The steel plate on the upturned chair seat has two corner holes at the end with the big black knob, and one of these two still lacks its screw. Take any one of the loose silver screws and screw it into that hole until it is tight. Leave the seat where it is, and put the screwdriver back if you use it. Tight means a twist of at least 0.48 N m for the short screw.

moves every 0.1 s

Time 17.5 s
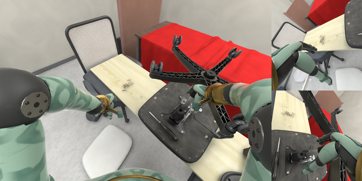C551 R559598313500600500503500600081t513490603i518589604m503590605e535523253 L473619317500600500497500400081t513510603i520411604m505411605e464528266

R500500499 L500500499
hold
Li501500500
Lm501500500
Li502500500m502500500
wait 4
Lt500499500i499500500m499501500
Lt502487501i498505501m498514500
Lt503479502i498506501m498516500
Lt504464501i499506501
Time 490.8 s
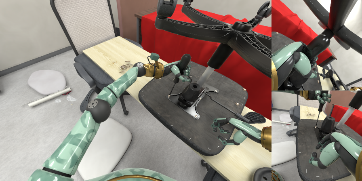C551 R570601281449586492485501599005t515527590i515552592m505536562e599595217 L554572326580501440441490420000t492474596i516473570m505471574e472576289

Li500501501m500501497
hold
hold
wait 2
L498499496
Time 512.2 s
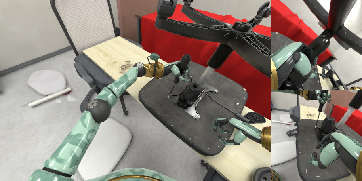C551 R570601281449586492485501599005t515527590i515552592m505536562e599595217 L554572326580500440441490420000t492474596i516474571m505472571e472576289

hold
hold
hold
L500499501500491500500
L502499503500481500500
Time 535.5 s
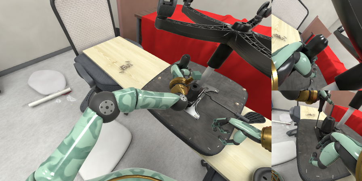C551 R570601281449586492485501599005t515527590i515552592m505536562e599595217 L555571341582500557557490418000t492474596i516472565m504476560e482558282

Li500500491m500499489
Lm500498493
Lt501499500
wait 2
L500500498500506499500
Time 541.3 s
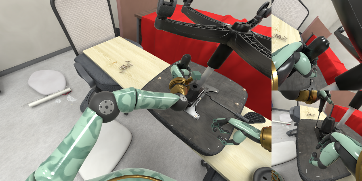C551 R570601281449586492485501599005t515527590i515552592m505536562e599595217 L555572340582500558557490419000t492473596i516474572m505472571e482558282

hold
hold
L499500499
L499500500
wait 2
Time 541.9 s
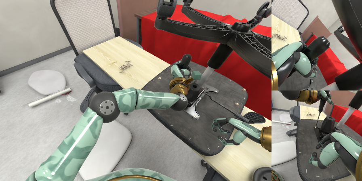C551 R570601281449586492485501599005t515527590i515552592m505536562e599595217 L555572341582500557557490419000t492473596i516474572m505472571e482558282

Li500499495m500499494
Li500499494m500501490
Li500499494m500501491
Li500499494m500501489
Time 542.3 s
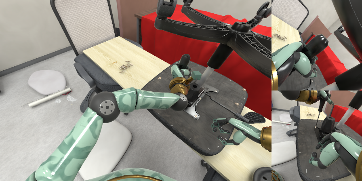C551 R570601281449586492485501599005t515527590i515552592m505536562e599595217 L555572341582500557557490419000t492473596i516473566m505473565e482558282

Li500499494m500501488
Li500499494m500501488
Li500498494m500500489
Li500497495
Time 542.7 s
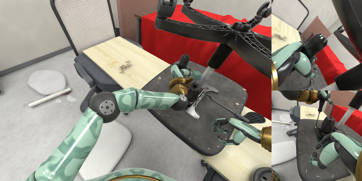C551 R570601281449586492485501599005t515527590i515552592m505536562e599595217 L555572341582500557557490419000t492473596i516473561m505475559e482558282

Li500497496m500498492
hold
hold
L500500496500507500500
L501500494500515500500
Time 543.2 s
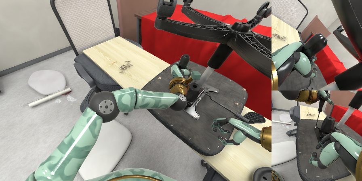C551 R570601281449586492485501599005t515527590i515552592m505536562e599595217 L555572340584500554554491416000t492473596i516472561m505475559e481558282

L501500492500523499500
L502501490500530499500
L501501488499533500500
L500501488499533500500
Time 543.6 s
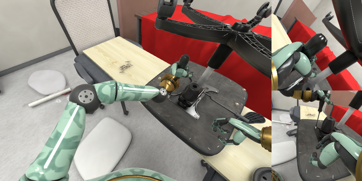C551 R570601281449586492485501599005t515527590i515552592m505536562e599595217 L557572336598500522522491403000t492473596i516472561m505475559e468558288

L499501488500533500500
L498501488500533500500
L495501489500533500500
L493501492500531500500
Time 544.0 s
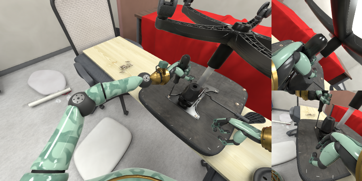C551 R570601281449586492485501599005t515527590i515552592m505536562e599595217 L557572329594501466466490406000t492473596i516472561m504475559e462573291

L493501493499525500500
L494501493499519499500
L496501495500511499500
L498501496
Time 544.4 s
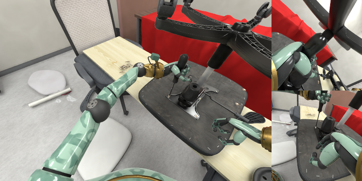C551 R570601281449586492485501599005t515527590i515552592m505536562e599595217 L554572326581501441441490420000t492473596i516472561m505475559e472576289

hold
hold
Li500502505m500501506
Li500501506m500499510
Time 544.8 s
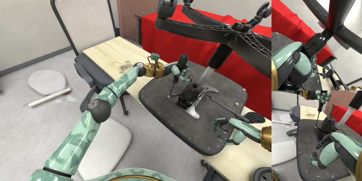C551 R570601281449586492485501599005t515527590i515552592m505536562e599595217 L554572326580501440441490420000t492473596i516472561m505475559e473576289

Li500501506m500497513
Li500500506m500495513
Li500501506m500501507
Li500501504m500504501
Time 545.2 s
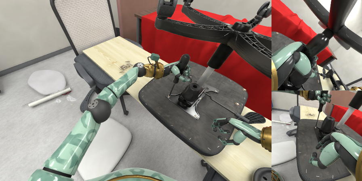C551 R570601281449586492485501599005t515527590i515552592m505536562e599595217 L554572326580501440441490420000t492473596i516474570m505472575e472576289

Li500501501m500505497
Li500501499
hold
Lm500501498
Li500500499
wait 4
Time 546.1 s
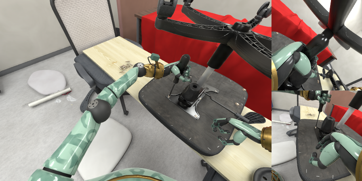C551 R570601281449586492485501599005t515527590i515552592m505536562e599595217 L554572326580501440441490420000t492474596i516475571m505477573e472576289

L497500496
hold
hold
hold
hold
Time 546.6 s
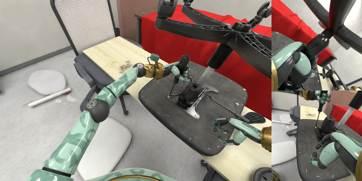C551 R570601281449586492485501599005t515527590i515552592m505536562e599595217 L554572326580501440441490420000t492474596i516475571m505477573e471577289

L500499501500491500500
L502498504500481500500
L503498505500473500500
L504498506500467499500m500499498
